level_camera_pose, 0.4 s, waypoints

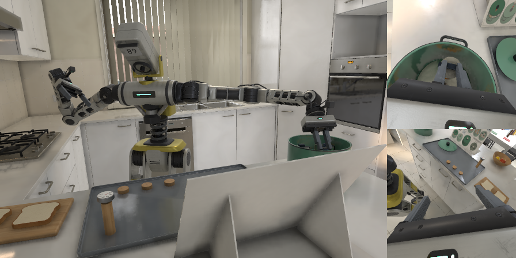R -532 121 1168, 66 56 -50, -32 -40 -86, 110. L 467 300 892, -1 76 -65, -100 0 2, 23. Base. Camera 430, -1 23 97, 100 4 0
R367530542566556450468460414110 L617575473499576435400500502023 B500500500

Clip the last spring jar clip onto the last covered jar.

L617576473499576435400500502041
